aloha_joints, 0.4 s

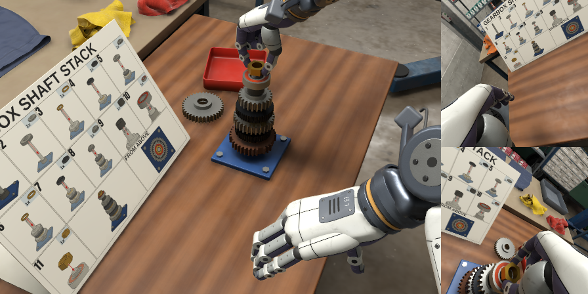R joints 96 43 -82 90 -122 94 -106, 650 -261 953, 0 -1 -100, 85 -52 0, 14, tips 15 27 124, 16 66 125, 7 45 63, -10 42 56, -22 42 51. L joints 75 36 -58 115 52 -102 63, 543 121 929, 0 0 -100, -100 0 0, 96, tips 15 12 123, 21 -106 124, 4 -106 125, -13 -107 122, -28 -104 102. Torso joints 546. Base. Camera 600 469 1435, 11 -72 -69, -99 -16 0
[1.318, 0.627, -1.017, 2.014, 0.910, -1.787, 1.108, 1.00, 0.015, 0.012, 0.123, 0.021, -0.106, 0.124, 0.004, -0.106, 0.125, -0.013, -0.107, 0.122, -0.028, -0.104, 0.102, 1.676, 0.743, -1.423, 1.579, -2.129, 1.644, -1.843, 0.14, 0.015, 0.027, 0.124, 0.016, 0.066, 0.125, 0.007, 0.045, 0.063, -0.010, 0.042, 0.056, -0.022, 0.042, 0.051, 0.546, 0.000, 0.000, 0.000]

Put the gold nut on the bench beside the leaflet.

[1.317, 0.627, -1.017, 2.012, 0.910, -1.786, 1.107, 1.00, 0.015, 0.012, 0.123, 0.021, -0.106, 0.124, 0.004, -0.106, 0.125, -0.013, -0.107, 0.122, -0.028, -0.104, 0.102, 1.694, 0.687, -1.415, 1.515, -2.113, 1.623, -1.908, 0.00, 0.016, 0.045, 0.118, 0.017, 0.050, 0.119, 0.007, 0.045, 0.064, -0.011, 0.042, 0.056, -0.022, 0.042, 0.051, 0.546, 0.000, 0.000, 0.000]
